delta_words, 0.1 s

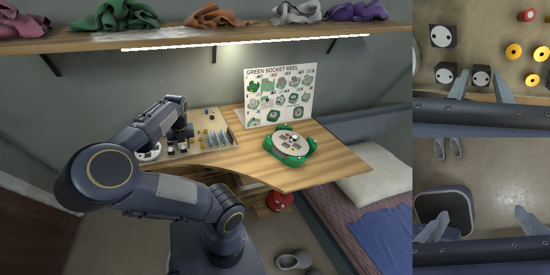R 420 467 -350, 0 100 0, 20 0 -98, 110. L -108 497 405, 1 100 0, 97 -1 22, 40. Base. Head 78 47. Camera 1309, 0 73 68, 100 0 0

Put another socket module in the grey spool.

R right 0 L right 0 close 40 B500500500 E500500
